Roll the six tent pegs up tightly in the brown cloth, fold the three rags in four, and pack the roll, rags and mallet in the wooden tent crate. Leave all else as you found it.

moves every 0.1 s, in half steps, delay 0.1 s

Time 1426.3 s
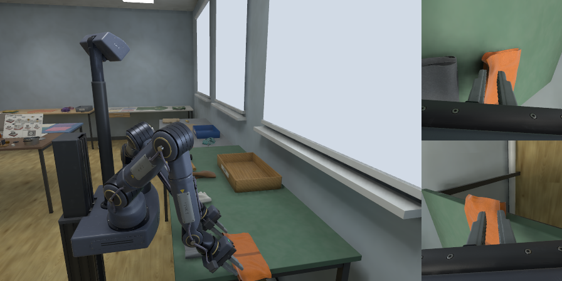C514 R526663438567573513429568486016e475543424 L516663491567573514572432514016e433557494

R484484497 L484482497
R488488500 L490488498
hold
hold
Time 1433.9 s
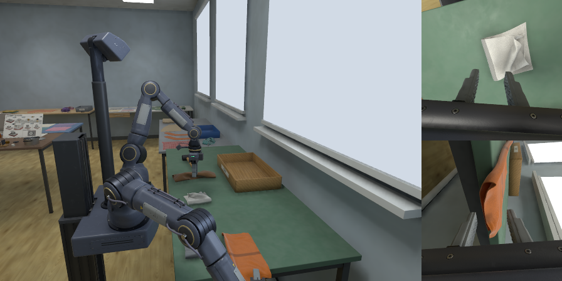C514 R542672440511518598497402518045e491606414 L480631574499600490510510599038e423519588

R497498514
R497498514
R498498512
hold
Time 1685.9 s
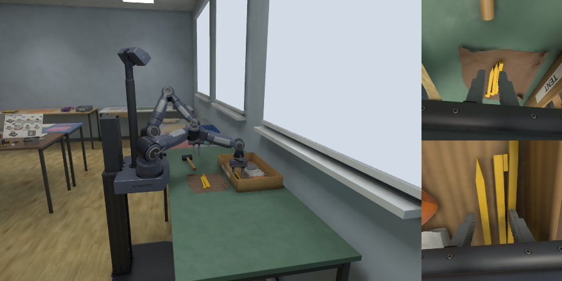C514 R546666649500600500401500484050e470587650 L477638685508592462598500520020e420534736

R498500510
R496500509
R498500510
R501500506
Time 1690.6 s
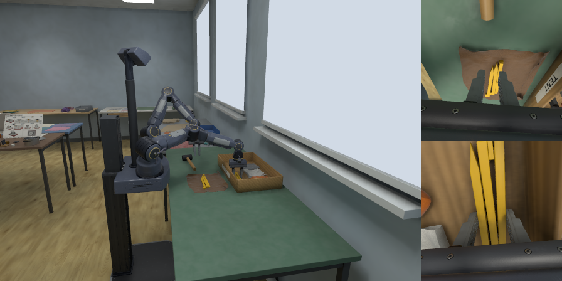C514 R545668652500600500401500488042e470589651 L477638685508592462598500520020e420534736

hold
R498500498
hold
R498500498502500500494
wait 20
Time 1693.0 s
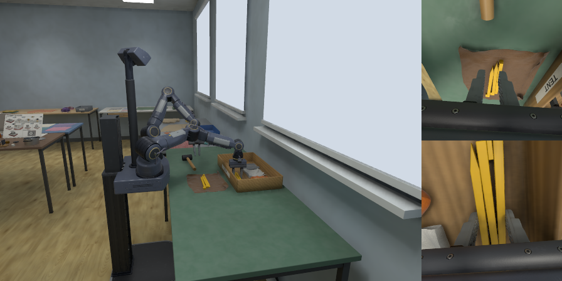C514 R545668652500600500401500488040e470589651 L477638685508592462598500520020e420534736

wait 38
R498494498
R498488498
R498482498500500498500
R498480498
R498482498
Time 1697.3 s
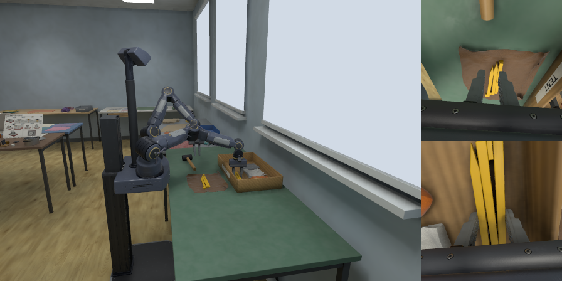C514 R545666652500600500401500488040e469588651 L477638685508592462598500520020e420534736

R501484496
hold
R498494498
hold
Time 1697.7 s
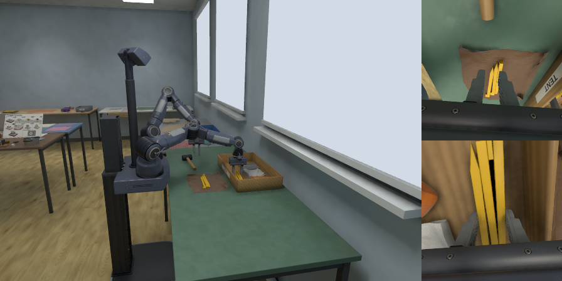C514 R546664652500600500401500488040e469586651 L477638685508592462598500520020e420534736

hold
hold
R496480497500498500500
R495460495
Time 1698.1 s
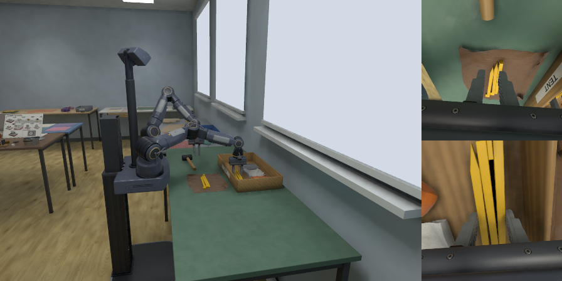C514 R545663652500600500401500488040e469586651 L477638685508592462598500520020e420534736

R495450495
R492450497498498500500
R485454495
R477458492
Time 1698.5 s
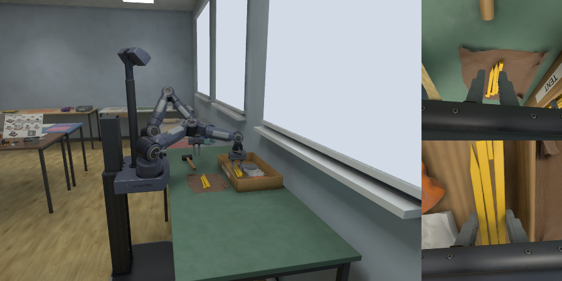C514 R544653652500600499401500486040e467581651 L477638685508592462598500520020e420534736

R472462489
R470466488500498502500
R463478489e473486515
R457490488500498500500e466490520
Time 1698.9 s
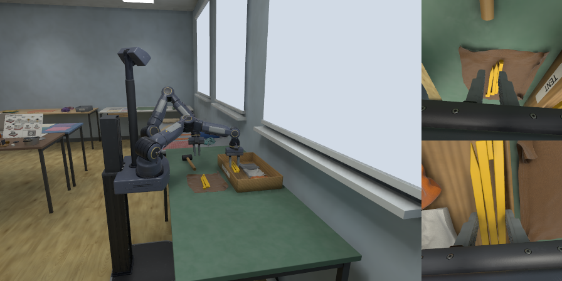C514 R538646650500600499401500485040e462575654 L477638685508592462598500520020e420534736

R452496487e462488521
R454498487500498500500e465486516
R454496485e465486514
R454498485500498500500e465490514
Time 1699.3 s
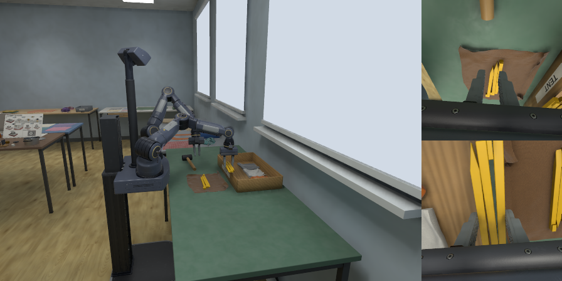C514 R529646648500600500401500484040e453572658 L477638685508592462598500520020e420534736

R454502487
R455508488500498500500
R455512488
R456512486
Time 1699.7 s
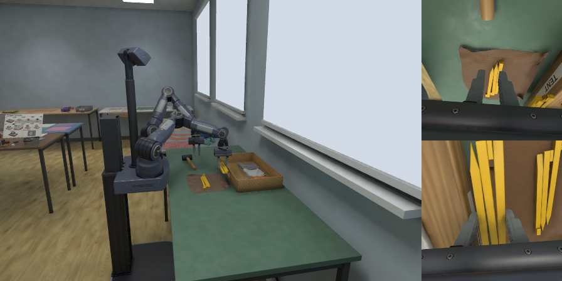C514 R519647645501600500402500483040e445569661 L477638685508592462598500520020e420534736

R456512486
R456512486500498502500
R455514488
R455514488
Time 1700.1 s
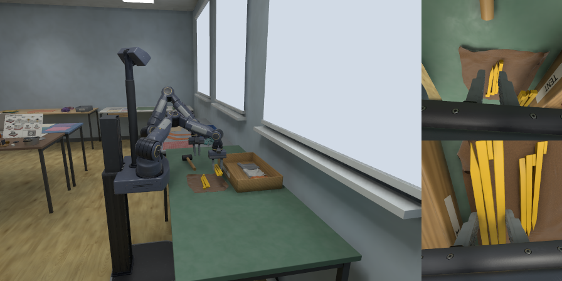C514 R510650643500600500402500482040e439568663 L477638685508592462598500520020e420534736

R455516488500498500500e470506511
R458518486
R460520487500498500500
R461522489
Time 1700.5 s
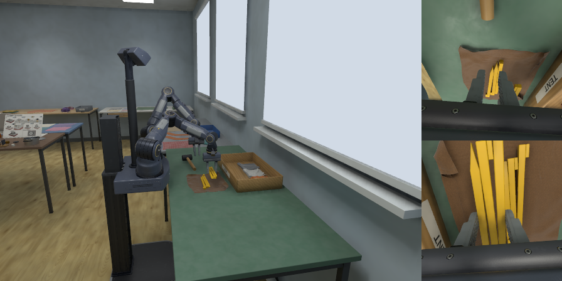C514 R501654641500600500402500481040e432569665 L477638685508592462598500520020e420534736

R461524489500498500500
R461526489
R469530490
R477532492
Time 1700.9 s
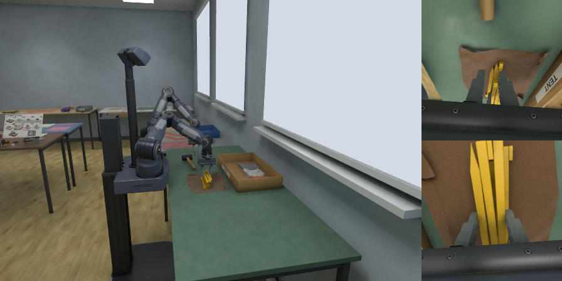C514 R493659639500600500402500480040e428569666 L477638685508592462598500520020e420534736

R487520496
R494506497
hold
hold
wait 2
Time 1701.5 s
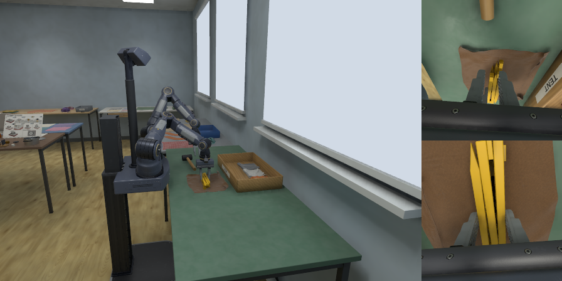C514 R491663638500600499402500480040e427571667 L477638685508592462598500520020e420534736

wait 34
R498500498
R498502498
R498506498e502510502
R498508498e504510503
R498508498e504508503
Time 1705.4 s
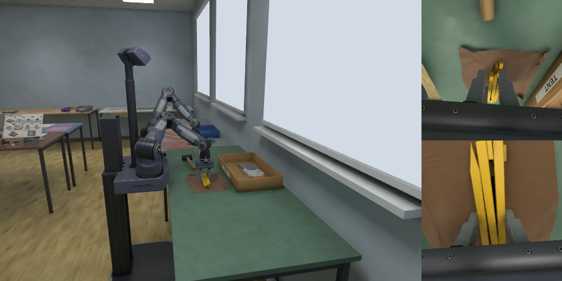C514 R491664638500600499402500480040e427572667 L477638685508592462598500520020e420534736

Re502500500
hold
R498498498502500500500
hold
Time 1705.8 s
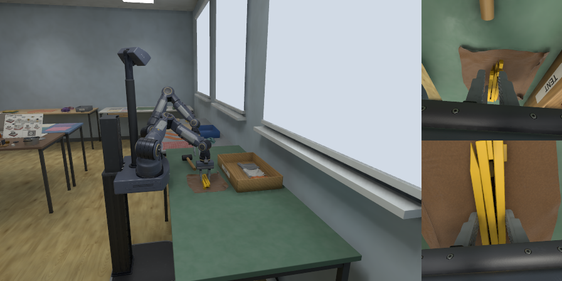C514 R491665638500600500402500480040e427572667 L477638685508592462598500520020e420534736

hold
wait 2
R498500498
R498502498
hold
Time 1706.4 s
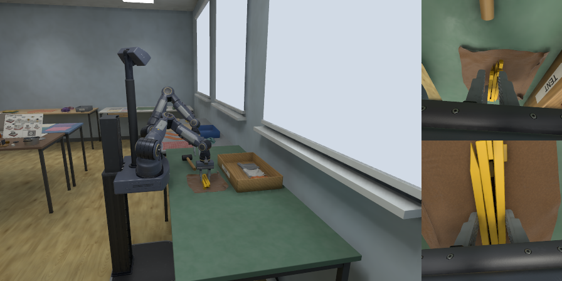C514 R491666638500600500402500480040e428572667 L477638685508592462598500520020e420534736

R500502498
R500502498
R498502498500500498500
R498502498
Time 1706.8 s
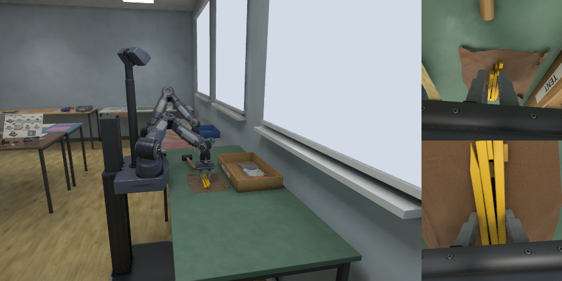C514 R492666638500600500402500480040e428572667 L477638685508592462598500520020e420534736

R498502498
hold
hold
hold
R498498500500500500510
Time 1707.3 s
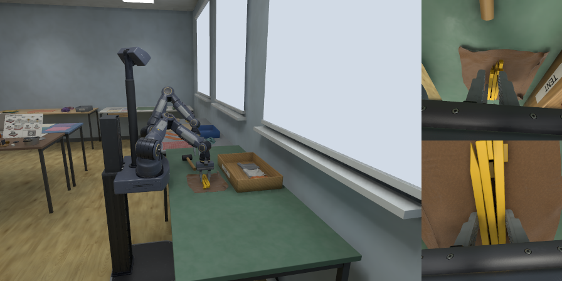C514 R491667638500600500402500480040e428573667 L477638685508592462598500520020e420534736

hold
hold
hold
hold
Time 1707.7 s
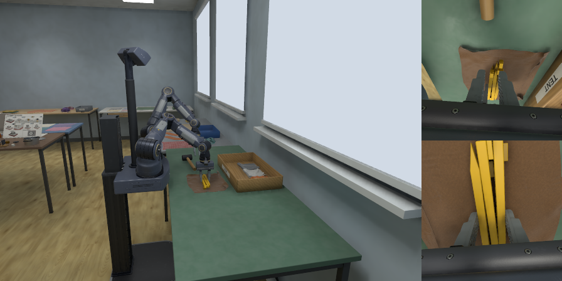C514 R491667638500600500402500480046e428573667 L477638685508592462598500520020e420534736

R498500498500500500491
R498500498500500500495
hold
hold
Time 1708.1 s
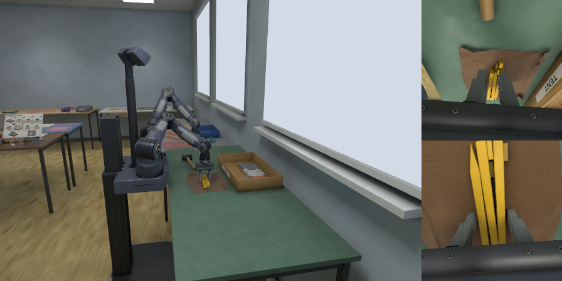C514 R491667638500600500402500480041e428573667 L477638685508592462598500520020e420534736

hold
R498498498
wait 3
R498488498 L494504491504500501504
R499476496e494494499 L488508486508500501507
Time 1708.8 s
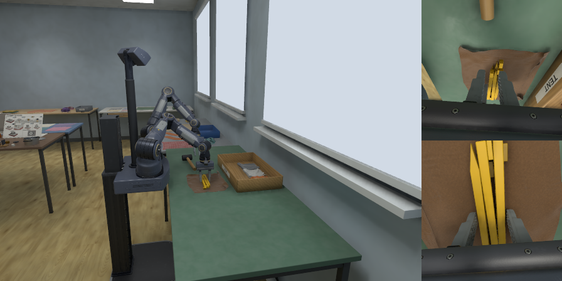C514 R491667638500600500402500480045e428573667 L477638685508592462598500520020e420534736

R499472496 L485508481508500501500
R498474498 L485508481508500501510
R500472498 L487510483508500501500
R499472494 L487512483510500502504
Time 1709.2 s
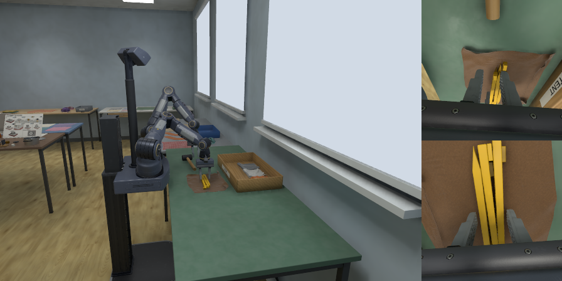C514 R491662638500600500402500480045e426570667 L474640682507594467598500520030e422532733

R493476482 L486514479512500502500
R485478469 L482516474514500503503
R483480462 L482516474514500503500
R483480462 L484518475514500503503
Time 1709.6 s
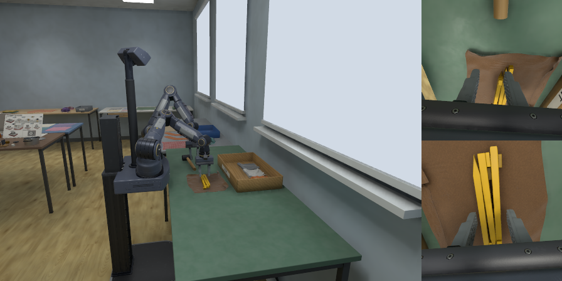C514 R490657635500600500402500480045e425567665 L471644678505597475598500520037e427531728

R483480462e499488496 L484518477511500504500
R481482460500500500497 L484518477513500504500
R476490453 L484516477514500503500
R471498446 L482516474514500503500
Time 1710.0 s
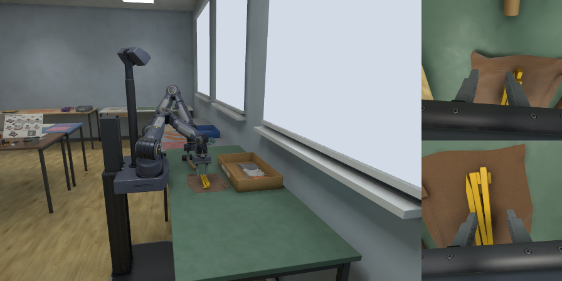C514 R487652627500600500402501480045e425563664 L468648673503599484598500520040e434530720

R467502445 L482514476514500503500
R465504445e513494494 L482514478514500503500
R465504445 L484514479514500503500
R469502450 L485512481512500502500
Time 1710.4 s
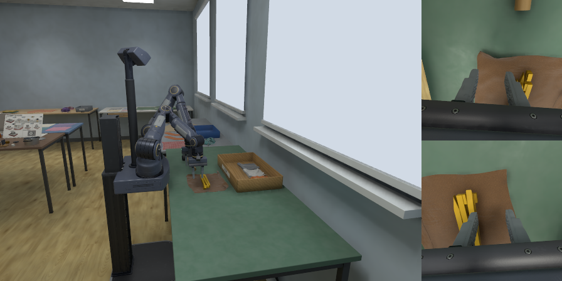C514 R480653616501600500402501480042e427560662 L465651668501600494598500520040e439529710

R481502468 L490506486
R492500486 L495502495
hold
hold
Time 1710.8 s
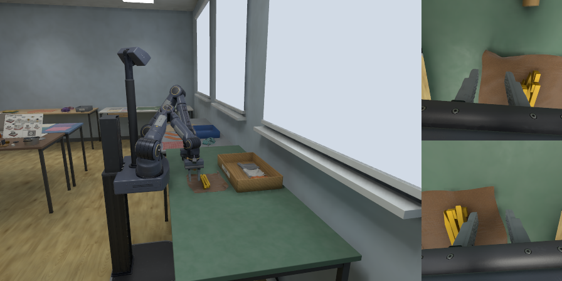C514 R476653609500600500402501480042e430559661 L463653666500600500598500520040e442530704

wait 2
R498500500 L498498498
hold
R500500500
L498500498
hold
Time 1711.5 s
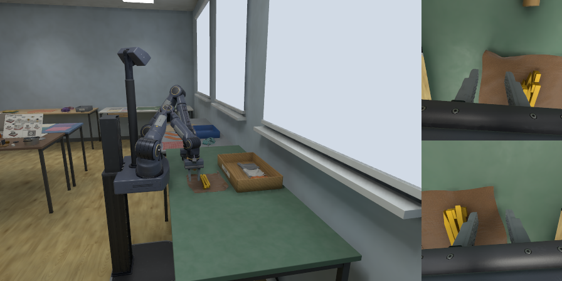C514 R476653609500600500402500480042e430559661 L463653666500600499598500520040e442530704

hold
R499514494500500498495 L492512499502500498497
R500528488501500496491 L488526500503500496493
R503534486501500494500e528520503 L486534499503500494500
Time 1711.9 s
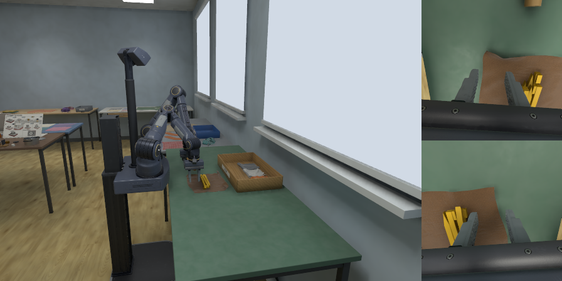C514 R476656608501600500402501480042e431559661 L462655666501600500598499520040e443530703

R502530488501500494500e526522503 L488532500501500494500e522510471
R499518492 L490518500501500496500e517512495
Le511514516
R498500500 L498500500e510514524
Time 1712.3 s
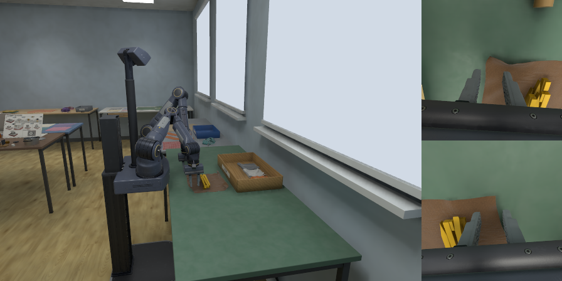C514 R477661606504600501402504480033e436563662 L460661666504600501598496520033e447532698

R498512500 L496512499e515516509
R500526498500500498500 L494526499500500498500e525522494
R501534496 L496534499e532530492
R499534496 L498534500e532530492
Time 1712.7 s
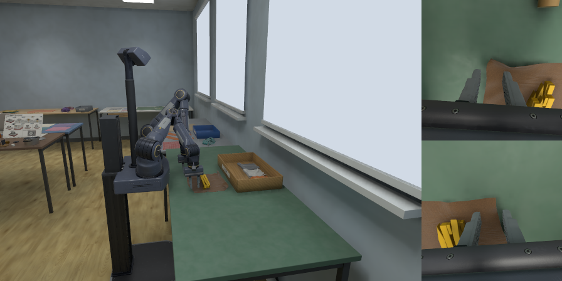C514 R477665606505600501402505480033e438565662 L460664666505600501598495520033e451535700

R498522498 L498522498e520520491
R498508500 L498508498
hold
L498498500
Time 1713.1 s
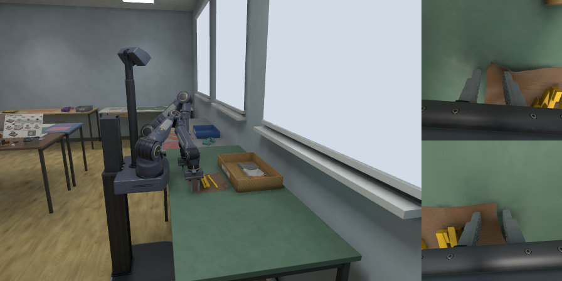C514 R477669606505600501402505480033e441568662 L460669666505600501598495520033e455539699

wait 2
L498500500
R498502500 L498504500e507508505
R498506500 L498508500e511512508
R500508498 L500508500e509510504
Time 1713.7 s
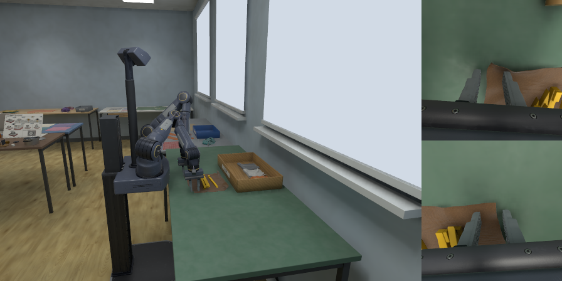C514 R477669606505600501402505480033e440568662 L460669666505600501598495520033e455540699

R500506498502500500500 L500506500e506508499
R498502500 Le502504498
hold
hold
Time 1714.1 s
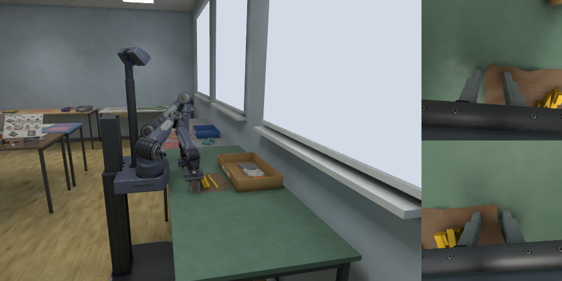C514 R477670606505600501402505479033e442569662 L460670666505600501598495520033e457541699

hold
L498500500
R498502498 L498502500
R498504498
L498504498
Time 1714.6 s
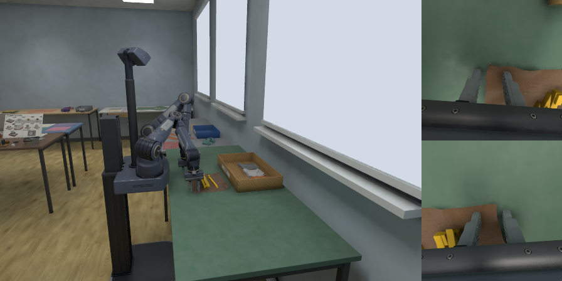C514 R477670606505600502402505480033e442569662 L460670666505600501598495520033e457541699

R500504500500500500495 L498504498500500500495
hold
L498502498
R498502500500500498500
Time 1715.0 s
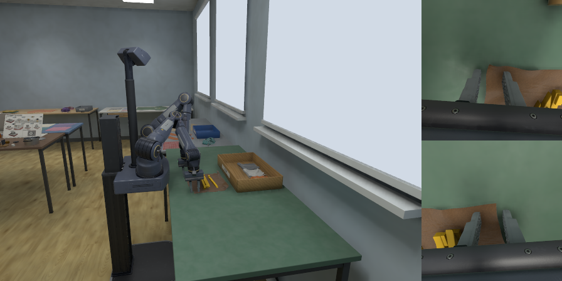C514 R477671606504600501402504480033e442570662 L460671666504600501598496520032e457542699

hold
hold
R504502501500500498496 L502500498500500498496
R506502501 L504500499
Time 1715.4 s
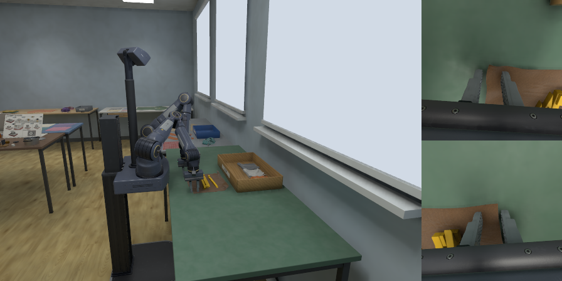C514 R477671606504600501402504480025e442570662 L459671666504600501598496520025e457542699

R506502501500500498493 L506500501500500498495
R508502501 L508502501
R506502501500500498496 L506500501500500498494
R506502499 L506502501
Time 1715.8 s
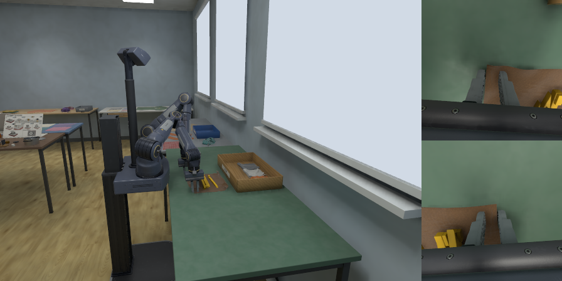C514 R478671606504600501402504480016e442570662 L460671666504600501598496520015e457542700

R506502499500500498495 L504502499502500498496
L506502499
R504502501500500500497 L504500501500500500497
R504502501 L504502501
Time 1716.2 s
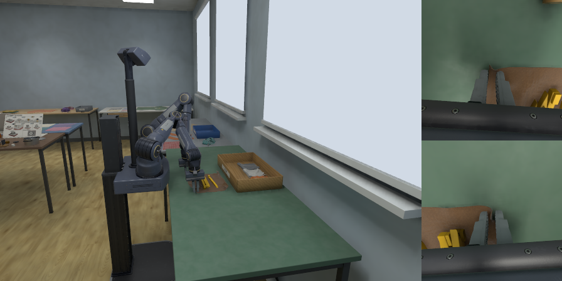C514 R479671606505600501402505480006e442570662 L462671666505600502598495520009e457542699

R504502501502500500497 L504502501500500500497
R504502499 L504502501
R504502499 L502502500
R504502501 L504502501
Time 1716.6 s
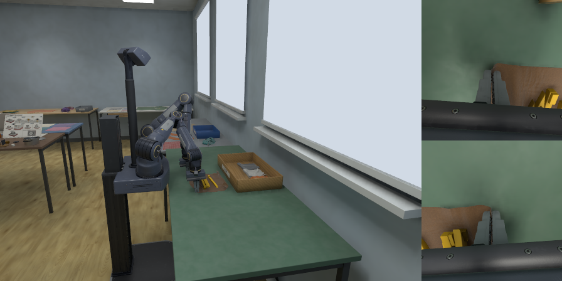C514 R480671607505600502402505480002e443569662 L463670666505600501598495520002e457542700

R504502501 L504502501
R504502501 L504502501
hold
R502504500 L502502500
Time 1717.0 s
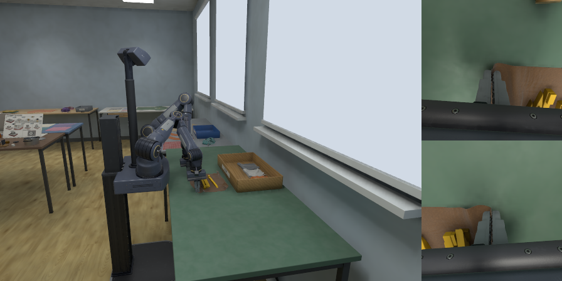C514 R481671607505600502402505480002e444569662 L463670667505600501598495520002e457542701

hold
hold
hold
L498502500500500500497
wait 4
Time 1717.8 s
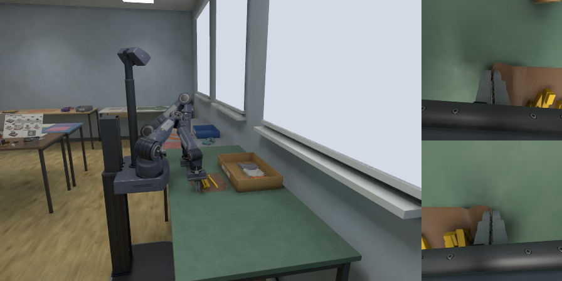C514 R481671607505600502402505480002e444569662 L464670667505600501598495520002e457542701

hold
hold
R498494500 L496492499
R496486499498498500500 L494482499
R496480497498500500490 L498474498500498502500
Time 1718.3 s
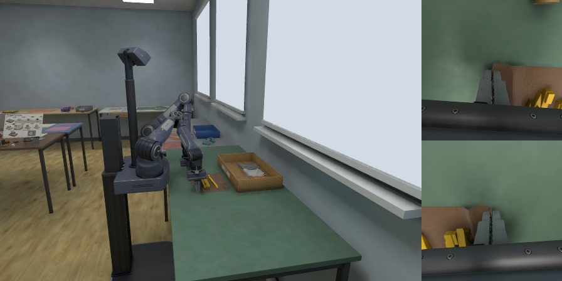C514 R481670607505600502402505480002e444569661 L464669667505600501598495520002e457542701

R498478498498500502500 L502472498499498504500
R500478500499500506500 L504474501499500506500
R502480500499500508500 L504476501499500506500
R506482501499500508500 L506478499499500508500
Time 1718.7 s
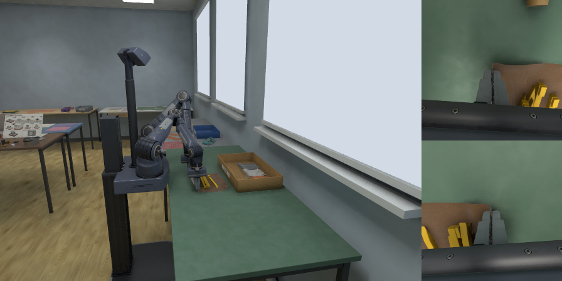C514 R481665607502600500402502479002e441566661 L464664667502600501598498521002e453539706

R508484501499500508500 L510480500498500510500
R510484502498500510500 L512482502498500510500
R510486500498500512500 L514482503498500510500
R510486502498500512500 L514482503498500510500
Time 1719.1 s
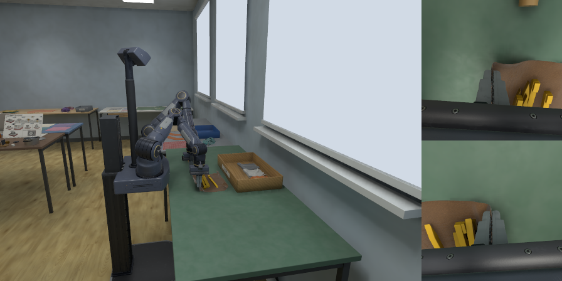C514 R483662608495600499402495479002e442564660 L467660667495600499598505521002e451540712

R510486502498500512500 L514482503498500510500
R512486502498500512500 L512482502498500510500
R512488500498500512500 L514482503498500512500
R512492500498500512500 L516488501498500512500
